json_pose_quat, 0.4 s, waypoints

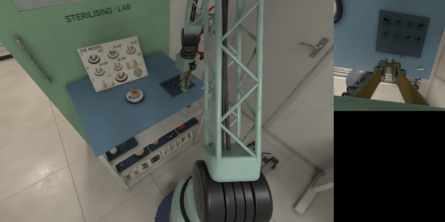R 610 -390 81, 0 0 -100, 0 -100 0, 14. Base. Camera 42 164 761, 52 -37 -77, -58 -81 0
{"arm": {"position": [0.610, -0.390, 0.081], "rotation": [0.002, 1.000, 0.002, 0.002], "gripper": 0.014}, "base": [0.000, 0.000, 0.000]}

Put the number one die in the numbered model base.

{"arm": {"position": [0.679, -0.264, 0.106], "rotation": [-0.002, 0.985, 0.171, 0.000], "gripper": 0.008}}
